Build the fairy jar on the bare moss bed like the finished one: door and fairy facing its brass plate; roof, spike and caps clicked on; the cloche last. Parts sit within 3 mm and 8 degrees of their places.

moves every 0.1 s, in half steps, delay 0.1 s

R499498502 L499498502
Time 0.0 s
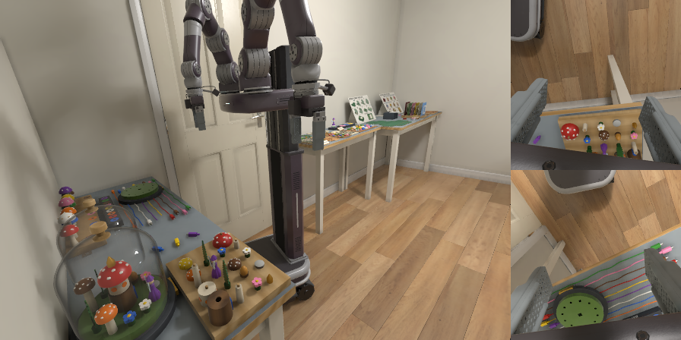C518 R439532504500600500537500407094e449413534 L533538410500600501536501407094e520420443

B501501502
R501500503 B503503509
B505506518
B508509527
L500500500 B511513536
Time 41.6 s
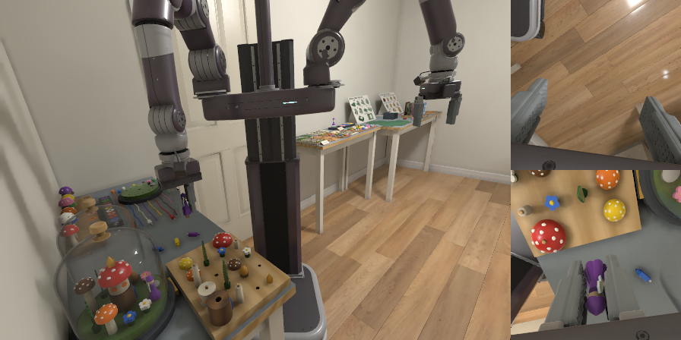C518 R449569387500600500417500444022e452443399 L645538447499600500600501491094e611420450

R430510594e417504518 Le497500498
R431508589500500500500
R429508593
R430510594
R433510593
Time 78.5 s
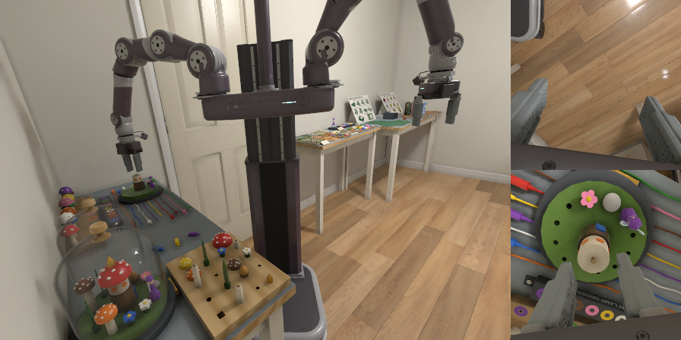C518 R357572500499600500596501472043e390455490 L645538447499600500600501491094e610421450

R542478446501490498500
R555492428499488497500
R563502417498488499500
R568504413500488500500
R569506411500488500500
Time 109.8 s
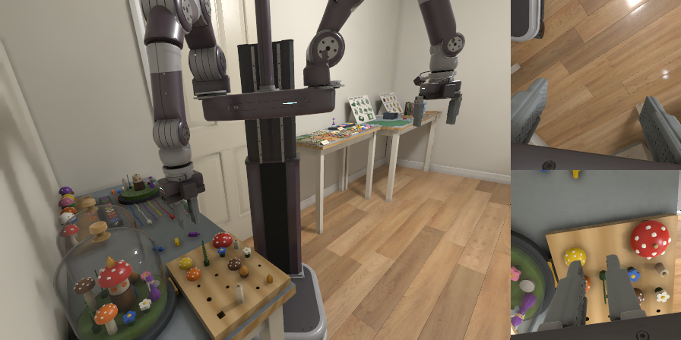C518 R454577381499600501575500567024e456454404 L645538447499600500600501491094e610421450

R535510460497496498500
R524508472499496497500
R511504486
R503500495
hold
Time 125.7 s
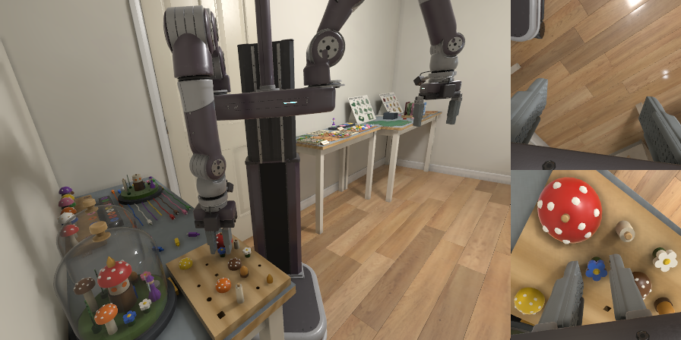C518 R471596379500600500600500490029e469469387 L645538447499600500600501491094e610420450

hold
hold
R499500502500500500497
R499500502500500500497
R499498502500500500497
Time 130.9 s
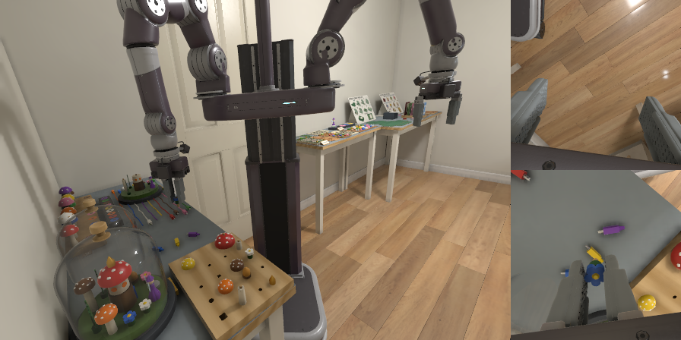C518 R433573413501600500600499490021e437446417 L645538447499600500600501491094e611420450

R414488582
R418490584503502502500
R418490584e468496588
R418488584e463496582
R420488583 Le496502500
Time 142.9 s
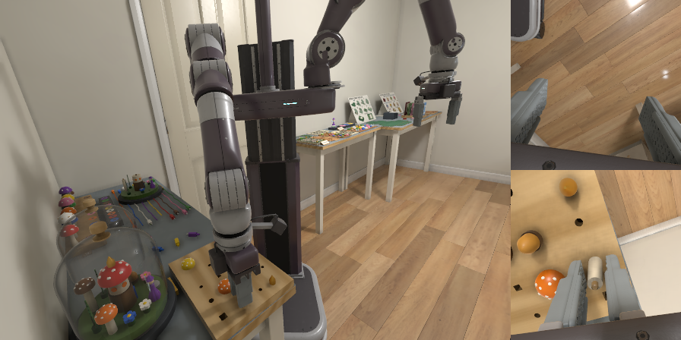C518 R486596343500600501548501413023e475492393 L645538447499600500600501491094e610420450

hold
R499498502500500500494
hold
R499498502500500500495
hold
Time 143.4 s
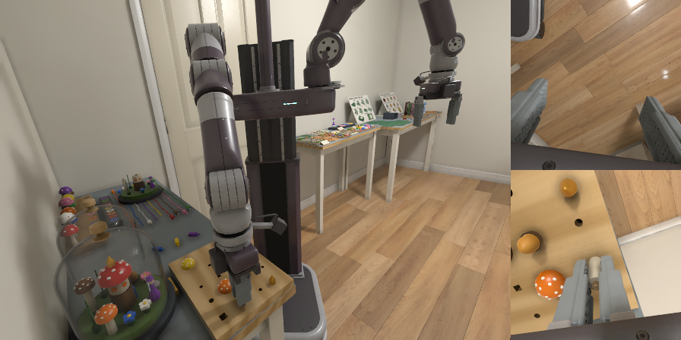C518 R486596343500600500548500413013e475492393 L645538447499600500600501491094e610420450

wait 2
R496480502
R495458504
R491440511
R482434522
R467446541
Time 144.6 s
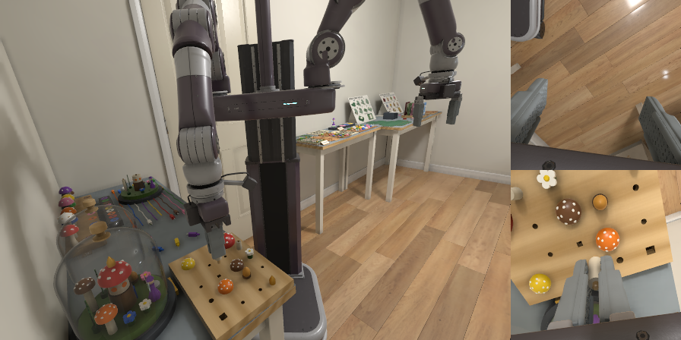C518 R472579359501600499548499412013e467464400 L645538447499600500600501491094e610420450

R423488591
R423486591e453466544
R424486589
R424488589
R424488589
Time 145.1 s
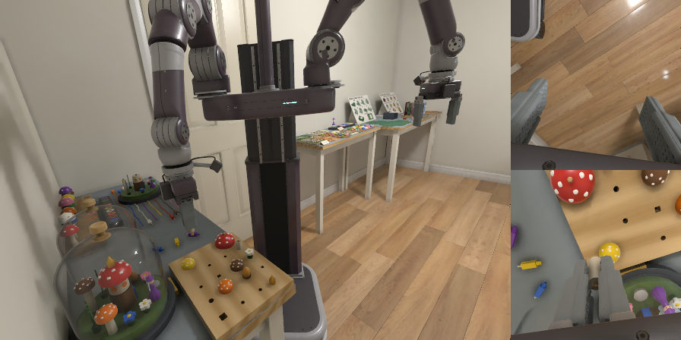C518 R452575381501600499548499413013e454454411 L645538447499600500600501491094e610420450

R424488589
R424488589
R424488589e440478541 Le498500499
R422488588e440480546
R422488588e442482551 Le500498500
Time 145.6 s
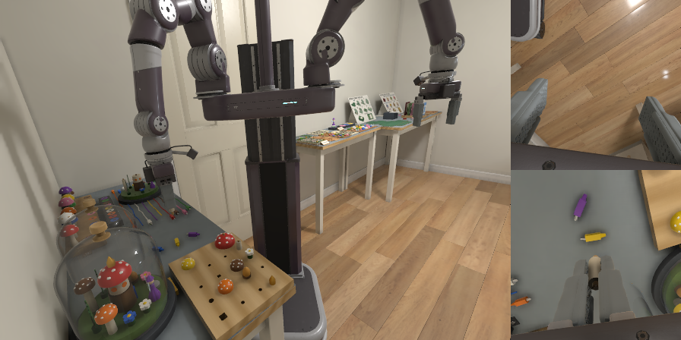C518 R432572404501600499548499412013e440447422 L645538447499600500600501491094e610420450

R424488589
R424488589
R423488591
R422486588
R422486588
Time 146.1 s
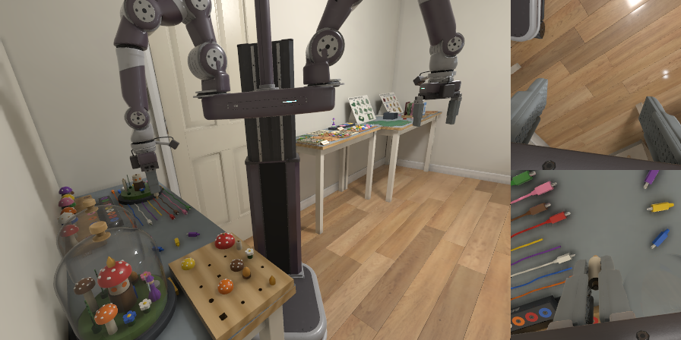C518 R411568427501600499548499412013e425444438 L645538447499600500600501491094e610420450

R424488589
R424488589
R424488589
R422486588
R424486589
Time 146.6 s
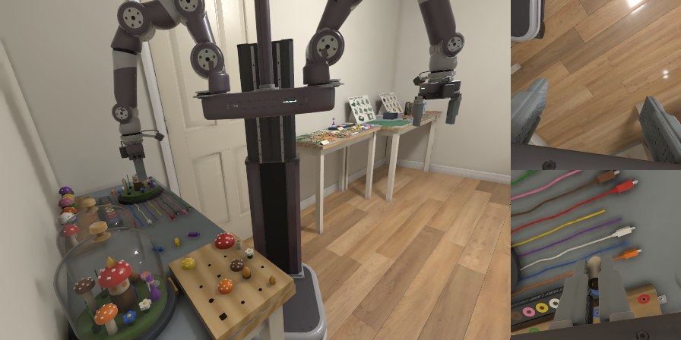C518 R391565450501600499548499412013e415443455 L645538447499600500600501491094e610420450

R424486589
R425488588
R427488584
R429490581
R436496572
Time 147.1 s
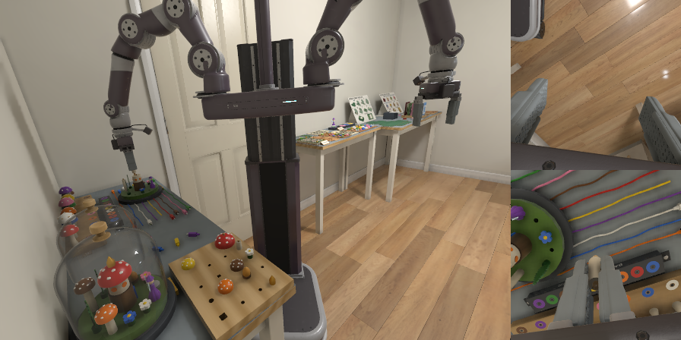C518 R371562472501600499548499412013e408445470 L645538447499600500600501491094e610420450

R448506560
R463528543
R475550527502502501500
R487566513
R495572504
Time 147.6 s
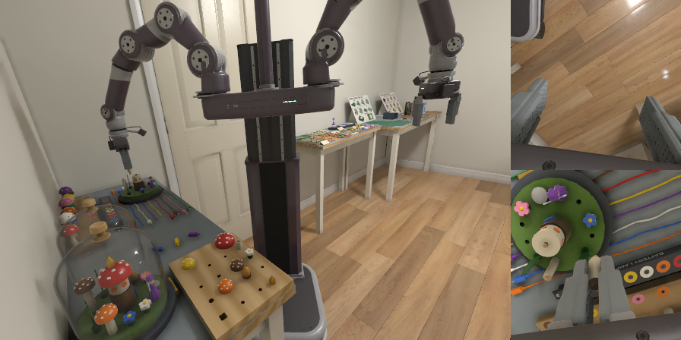C518 R359567486501600499548499412013e401455478 L645538447499600500600501491094e610420450

R498572499
R498566499
R501554498
R501540498
R501522498
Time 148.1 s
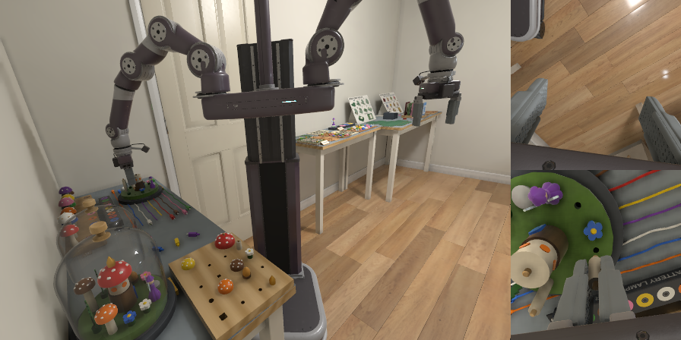C518 R358585487501600500548499412013e397470479 L645538447499600500600501491094e610420450

hold
hold
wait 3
R500498496
hold
hold
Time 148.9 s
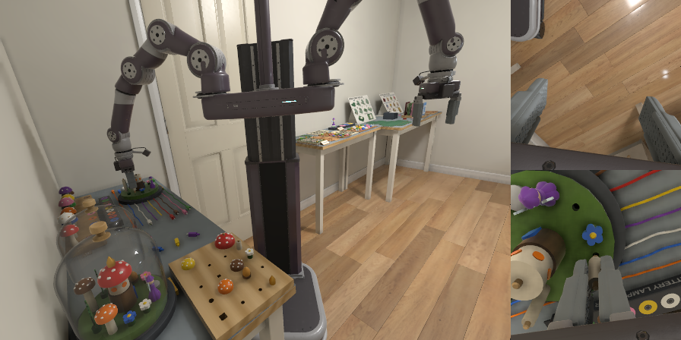C518 R358587486500600500548500412013e397473479 L645538447499600500600501491094e610420450

hold
R500508500
R500516500
R500518500
R501516498
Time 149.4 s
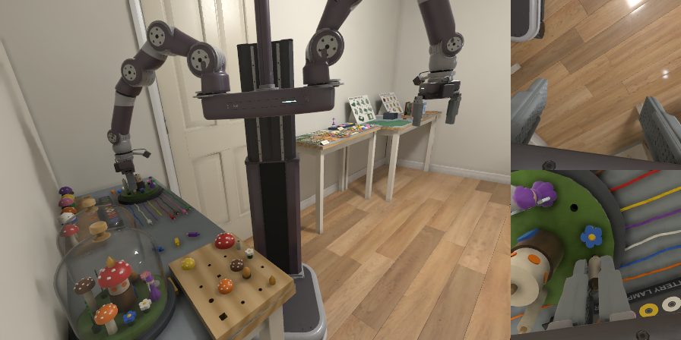C518 R358590486501600500548500412013e397474479 L645538447499600500600501491094e610420450

R501510498
R501504498
hold
hold
R501504498
R501508498500500500510
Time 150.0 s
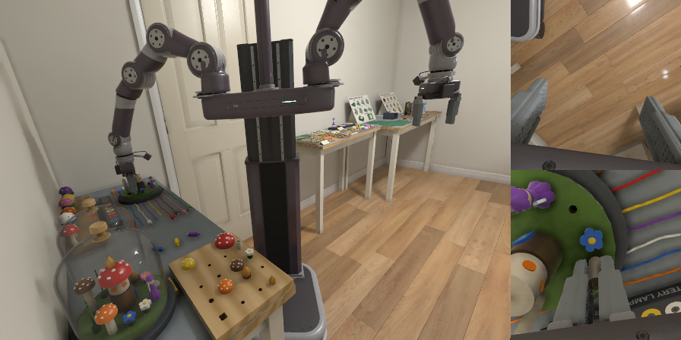C518 R358592486500600500548500412013e397477479 L645538447499600500600501491094e610420450

R501506498500500500508
R498498499
R500480500
R501458498
R501434498e512446495 Le498500499
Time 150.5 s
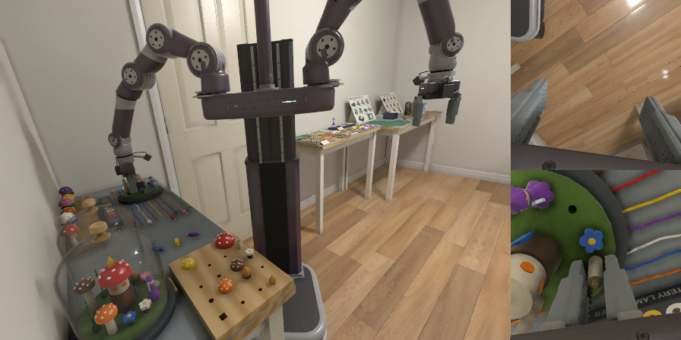C518 R358591486500600500548500412021e397476479 L645538447499600500600501491094e610420450

R502420497
R507420492
R511430486501498498500
R522452471501494498500
R538472453499492497500
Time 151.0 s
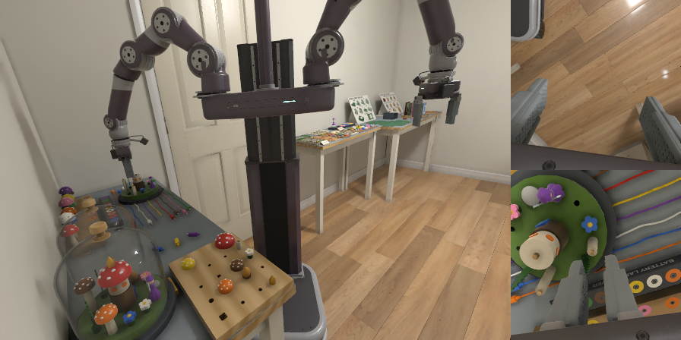C518 R360573485500600500548501412021e401460477 L645538447499600500600501491094e610420450

R554492437498490499500
R567504423500488500500
R572510417500488500500
R574510414498488499500
R576512415499488497500
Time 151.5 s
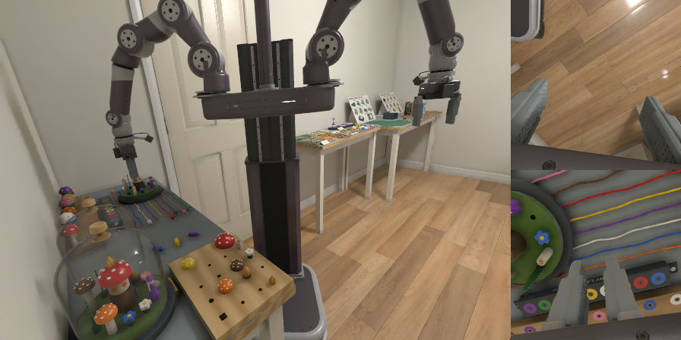C518 R374570469499600501556501417021e407451467 L645538447500600500600501491094e610420450

R577512418499486497509
R579512419498486499500
R579512419498486499500e536500443
R580512420498488499500
R580512420498488499500
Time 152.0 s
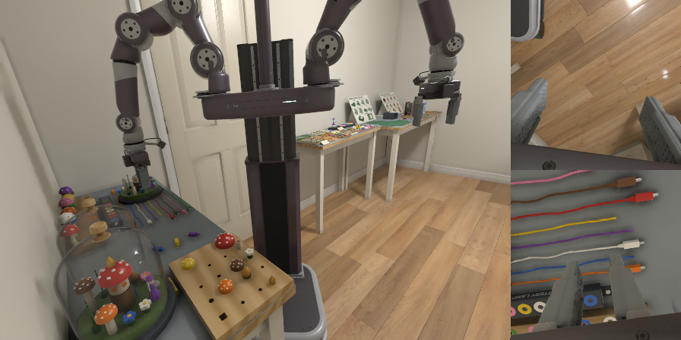C518 R395574447500600501566501425030e414449452 L645538447500600500600501491094e610420450

R582512421498486499500
R584512422498486499500
R584512425498486499500
R584512425500486500500
R583512426500486500500
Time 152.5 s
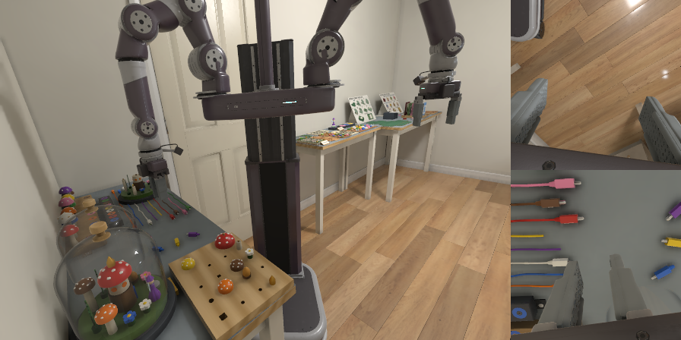C518 R417577427500600500574500433030e425450434 L645538447499600500600501491094e610421450

R582510425500488500500
R584508425499488497500
R585508423499486497500
R586510426498486499500
R588510427498486499500
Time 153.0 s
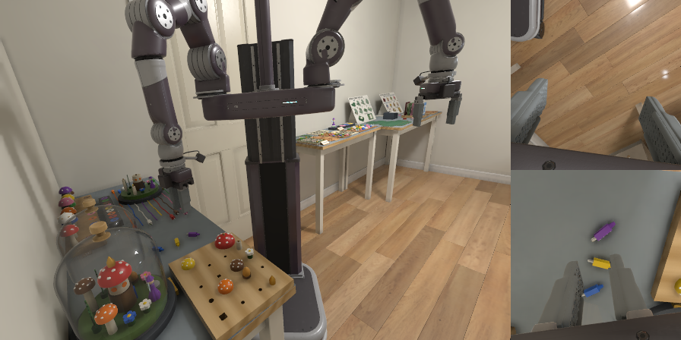C518 R441580409499600501582501443030e442453414 L645538447499600500600501491094e610421450

R588510427499486497500
R590510428499488497500
R591512429499488497500
R591514433498486496500
R584516436497488498500
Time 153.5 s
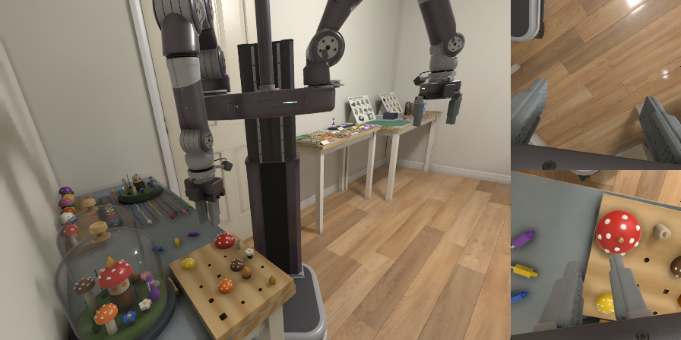C518 R465583392499600501588501453030e464456397 L645538447499600500600501491094e610421450

R579516442498490499500
R565516453499492497500
R550516462499492497500
R540514468498494499500
R533514476500496500500
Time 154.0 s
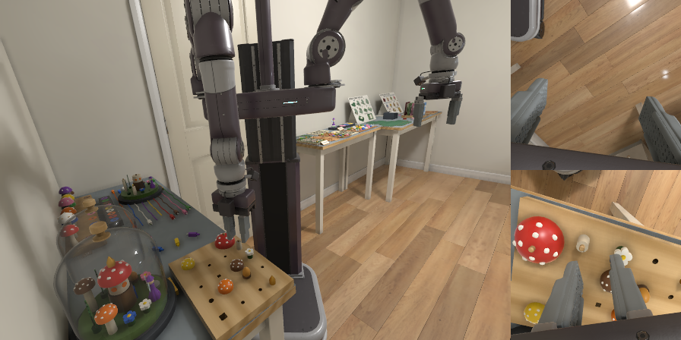C518 R484588379500600501592500461030e480461388 L645538447499600500600501491094e610420450

R526512483500496500500
R515508490
hold
hold
R497498501
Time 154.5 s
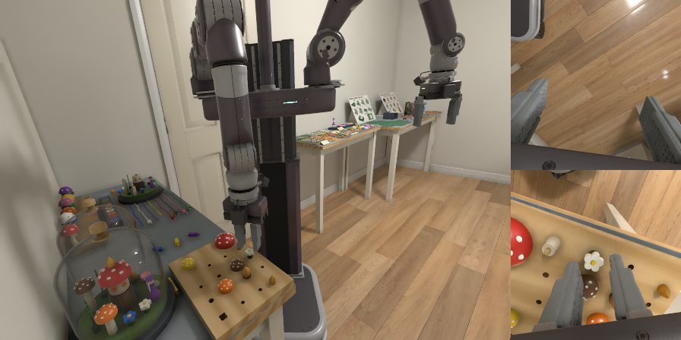C518 R490591376500600501593500464030e484464387 L645538447499600500600501491094e610420450

hold
hold
hold
R496500502
hold
hold
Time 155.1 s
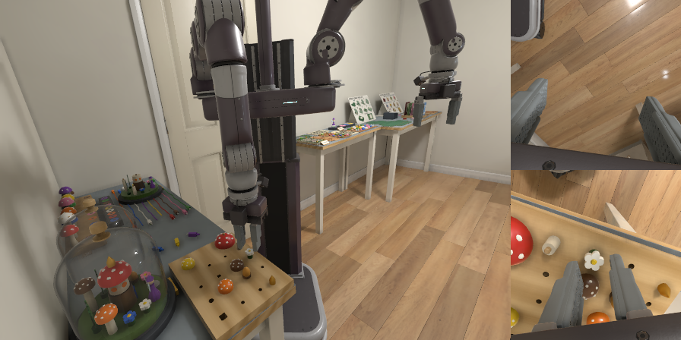C518 R489591375500600500593500464030e484464387 L645538447499600500600501491094e610420450

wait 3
R498498503
R497498505
hold
hold
R499502502
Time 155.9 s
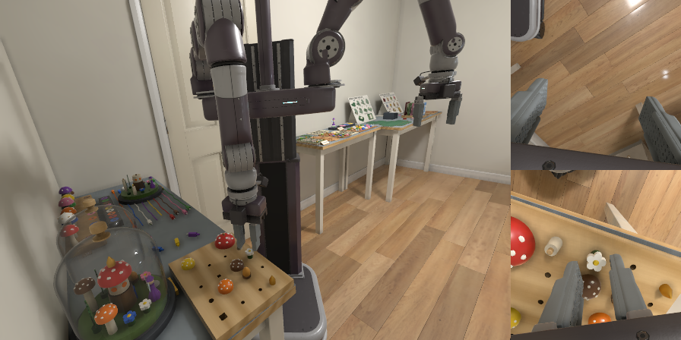C518 R489591376500600500593500464030e484464387 L645538447499600500600501491094e610420450

R499516502
R499530502
R499532502
R499524502
R497512501
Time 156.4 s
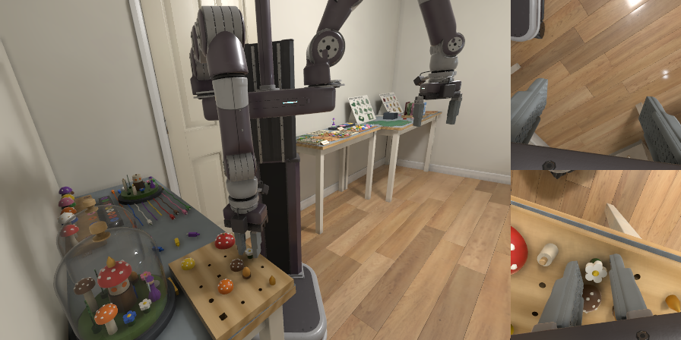C518 R489597376500600501593500464030e484470387 L645538447499600500600501491094e610420450

hold
hold
R499498502499500502497
R499500502499500502497
R499500502
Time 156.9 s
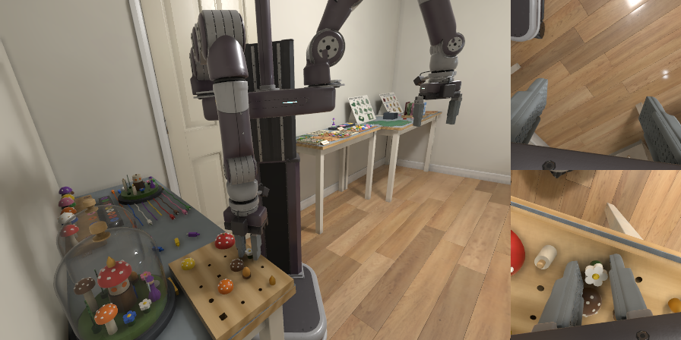C518 R489598376500600500593500464027e484471387 L645538447499600500600501491094e610420450

R499498502500500500497
hold
R499498502498500499497
hold
R499500502500500500497
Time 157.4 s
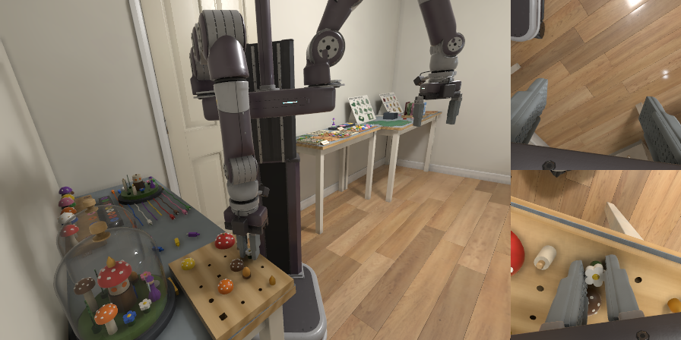C518 R489598376500600500593500464022e485471387 L645538447499600500600501491094e610420450

hold
R499500502500500500497
R497500501500500500497
R497500501500500500497
R499500502500500500497
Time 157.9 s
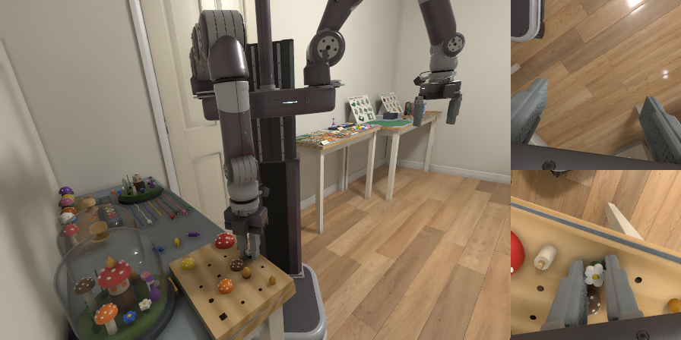C518 R489598376499600500593501464021e485471387 L645538447499600500600501491094e610420450

R499500502500500500497
R499500502500500500497
R497500501498500499497
R497500501498500499497
hold
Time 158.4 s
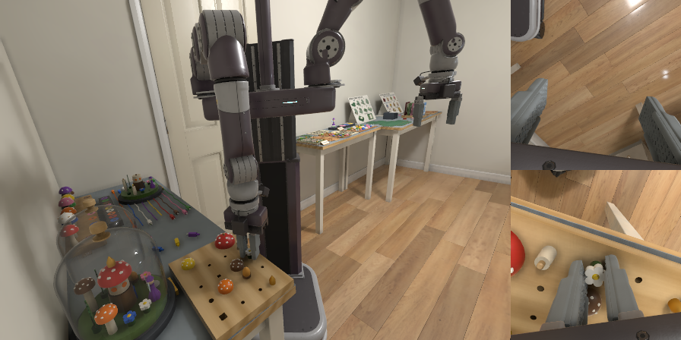C518 R489598376500600499593500464021e485471387 L645538447499600500600501491094e610420450

R499496502501500498497
R499480502501500498497
R497458501
R493438503500500500500
R488428509
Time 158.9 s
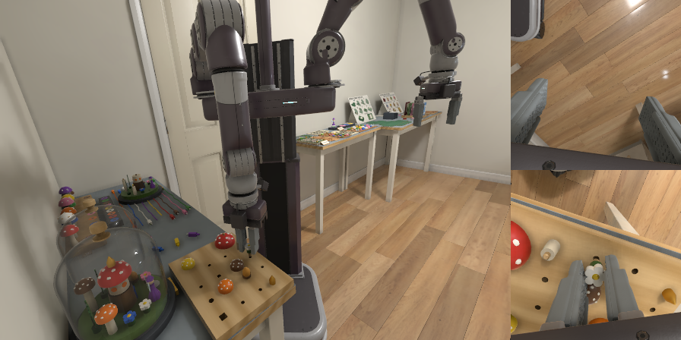C518 R489592376500600499593500464021e484467387 L645538447499600500600501491094e610420450

R470438519502500501497
R449454530502500501497
R425472544500500500497
R410482554
R404488559
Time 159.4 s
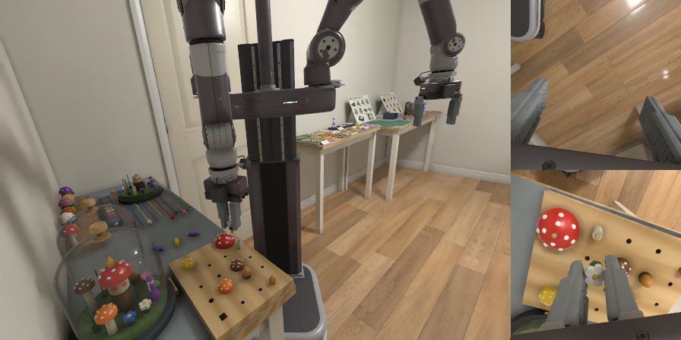C518 R476579383500600499593499464021e476452388 L645538447499600500600501491094e610420450

R401490565
R402490567
R405490569
R406490572
R408490573
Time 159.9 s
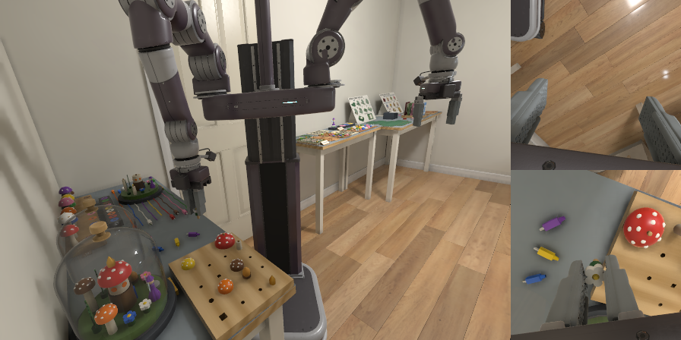C518 R451576400501600499593499464021e450450390 L645538447499600500600501491094e610421450

R409490574
R409490579
R413490581502500504500
R414490582
R416490583
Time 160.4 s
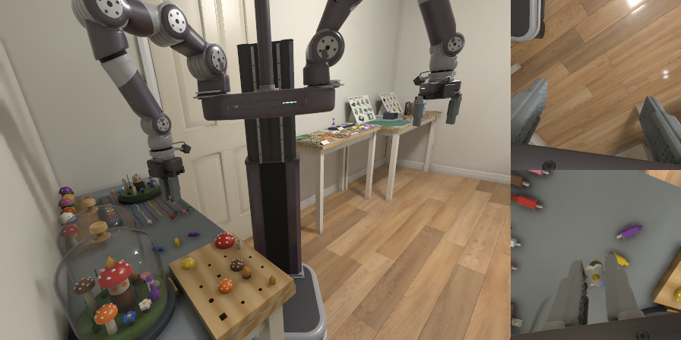C518 R427574419500600499593499464021e418449405 L645538447499600500600501491094e610421450

R417490585
R420490587
R424490589
R425490591
R425490591
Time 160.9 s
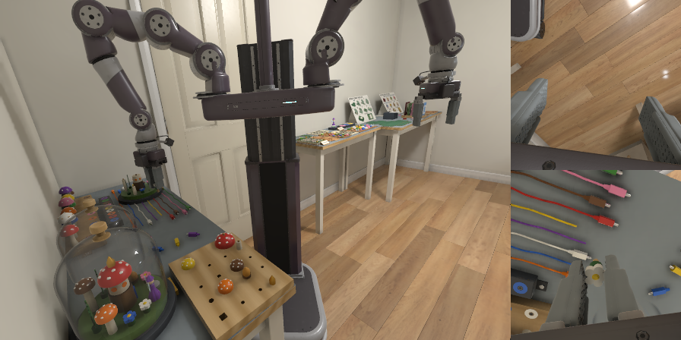C518 R406571442500600499593500464021e396445436 L645538447499600500600501491094e610421450

R427490592
R429490593
R432490595
R434490596
R437490598
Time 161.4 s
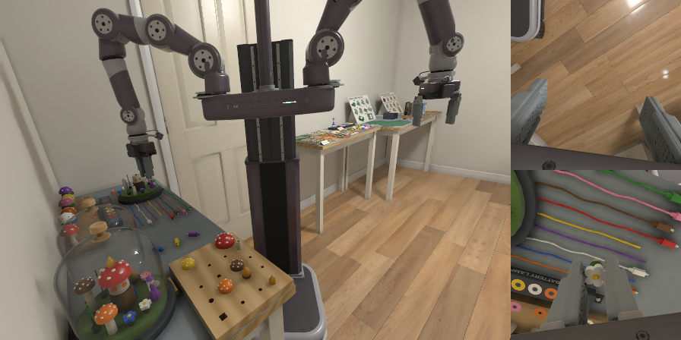C518 R388568466500600499593500464021e391441465 L645538447499600500600501491094e610421450

R439490599
R443490592
R448494583
R462510568
R472528551
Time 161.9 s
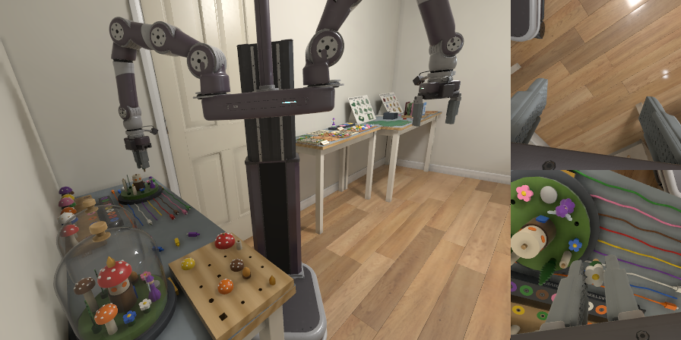C518 R373567490500600499593500464021e393442484 L645538447499600500600501491094e610421450

R482550531
R489568514502498501500
R495572504502498501497
R497568501502500501497
R498554499502500501497
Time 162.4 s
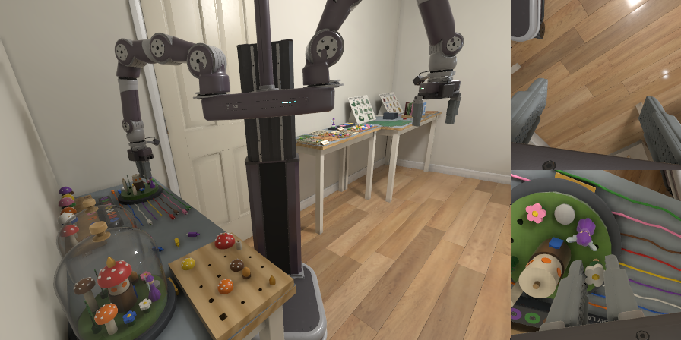C518 R370582496500600500594500465021e390456490 L645538447499600500600501491094e610421450

R499538497502500501497
R501520498502500501497
R501506498501500503497
hold
R501498498500500500497
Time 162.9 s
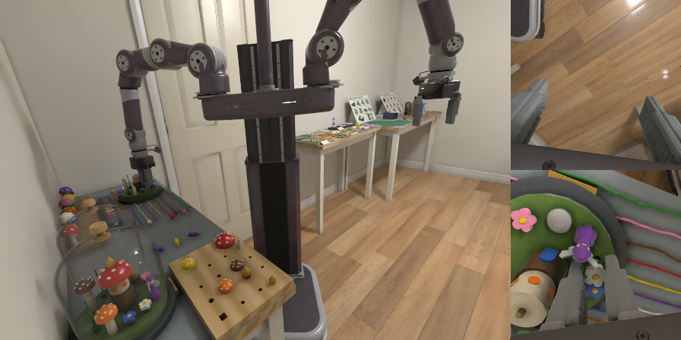C518 R370589496499600500593501464021e388465490 L645538447499600500600501491094e610421450

hold
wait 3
R502500497
R501500494
hold
R501498498
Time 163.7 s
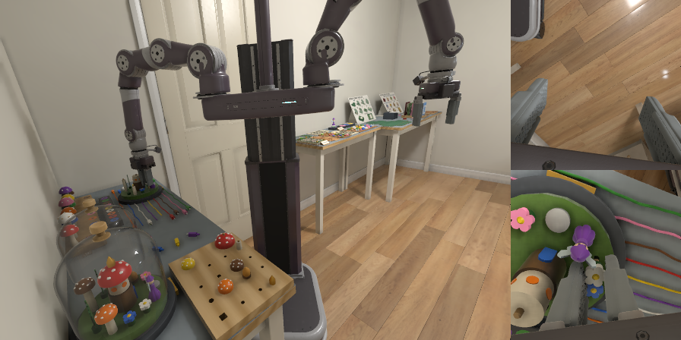C518 R370590496499600500593501464021e388465490 L645538447499600500600501491094e610421450

hold
hold
R501506498
R499514497
R499514497
R498510499
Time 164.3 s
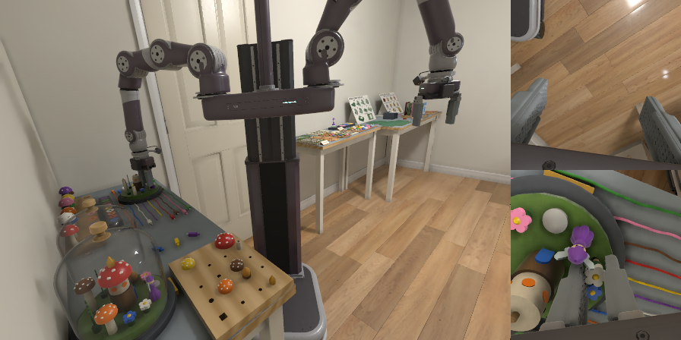C518 R370591496500600500593500464021e388466490 L645538447499600500600501491094e610421450

R500506500
hold
hold
R501498498500500500497
R501498498500500500497
R501500498500500500497
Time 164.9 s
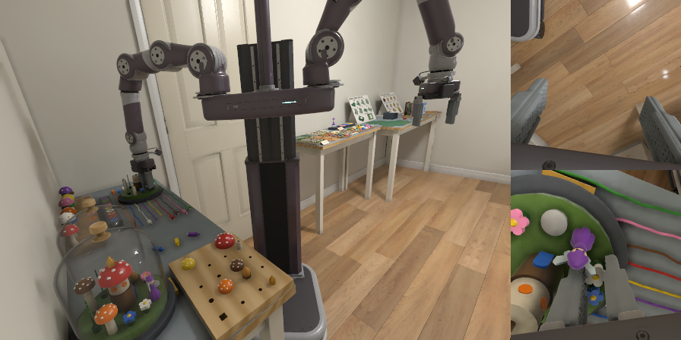C518 R370593496499600500593501464021e388468490 L645538447499600500600501491094e610421450

hold
hold
R501506498
R501512498500500500510
R501510498500500500508
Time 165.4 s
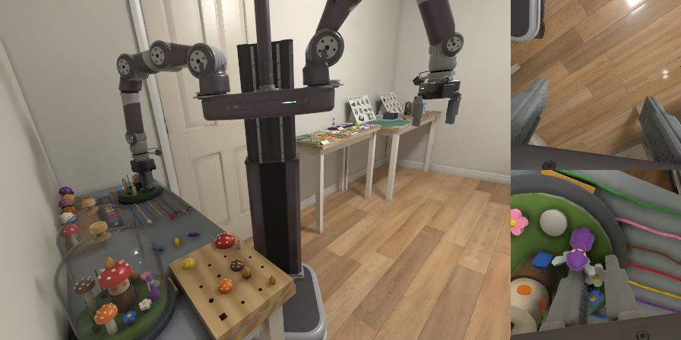C518 R370593496499600500593501465021e388468490 L645538447499600500600501491094e610421450

hold
hold
R500496500
R500480500
R499460497
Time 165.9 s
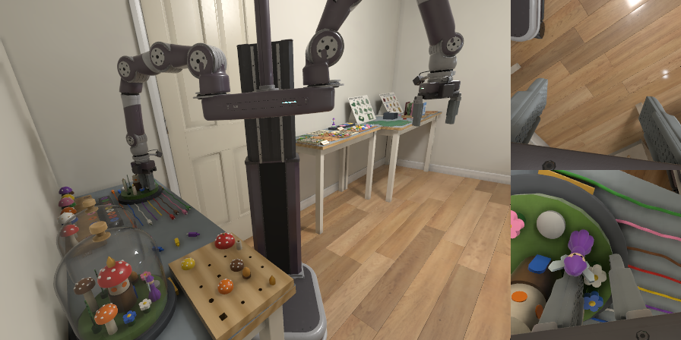C518 R370595496499600500593501465029e388470490 L645538447499600500600501491094e610421450

R499436497
R502420497
R505420491
R510430480500498500500
R516452461501492498500
